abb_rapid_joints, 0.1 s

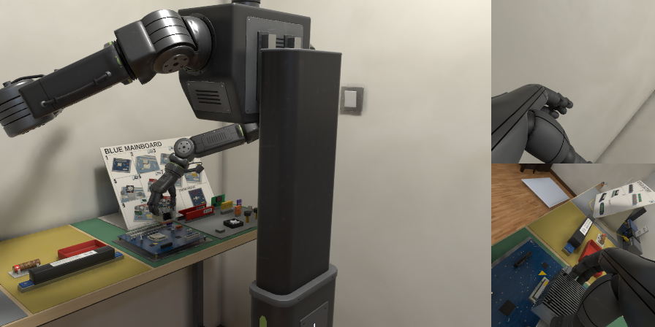R joints 40 33 -75 86 79 -46 -53, 427 -52 902, 1 1 -100, 0 100 1, 46, tips 13 9 105, 20 69 105, 5 68 105, -9 36 47, -18 35 43. L joints 53 45 -63 90 17 28 134, 583 73 1306, -12 -98 17, -96 7 -27, 81, tips 13 10 103, 18 -89 104, 3 -89 105, -11 -90 102, -24 -88 86. Torso joints 924. Base. Camera -622 763 1330, 64 -74 -21, -75 -66 2
T_ROB_R: MoveAbsJ [40.0,33.2,-74.7,85.6,79.4,-46.0,-53.0], vmax, fine, tool0;
T_ROB_R: g_MoveTo 46.4;
T_ROB_R: Set_thumb [13.0,9.5,104.5];
T_ROB_R: Set_index [19.7,68.5,105.0];
T_ROB_R: Set_middle [5.0,68.5,105.0];
T_ROB_R: Set_ring [-8.8,35.6,47.3];
T_ROB_R: Set_little [-18.4,35.1,42.7];
T_ROB_L: MoveAbsJ [53.2,45.1,-62.5,89.7,17.3,27.6,134.0], vmax, fine, tool0;
T_ROB_L: g_MoveTo 80.6;
T_ROB_L: Set_thumb [12.7,10.3,103.3];
T_ROB_L: Set_index [17.8,-89.0,104.3];
T_ROB_L: Set_middle [3.3,-89.5,105.3];
T_ROB_L: Set_ring [-10.6,-90.1,102.1];
T_ROB_L: Set_little [-23.6,-87.9,85.7];
Set_torso [923.9];
Set_base [0.0,0.0,0.0];

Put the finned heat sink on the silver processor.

T_ROB_R: MoveAbsJ [39.4,28.7,-75.5,82.1,76.8,-44.6,-51.2], vmax, fine, tool0;
T_ROB_R: g_MoveTo 31.5;
T_ROB_R: Set_thumb [14.8,34.0,99.6];
T_ROB_R: Set_index [18.8,55.9,103.3];
T_ROB_R: Set_middle [5.3,55.8,102.2];
T_ROB_R: Set_ring [-9.0,35.8,47.1];
T_ROB_R: Set_little [-18.0,35.2,42.6];
T_ROB_L: MoveAbsJ [53.2,45.1,-62.5,89.8,17.3,27.6,133.9], vmax, fine, tool0;
Set_base [0.2,0.0,0.0];
